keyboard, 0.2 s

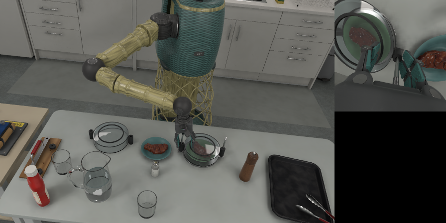R 162 1001 946, 17 99 -2, -98 17 10, 61. Base. Camera 1071, 5 65 76, 100 -7 0

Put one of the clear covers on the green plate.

> z11
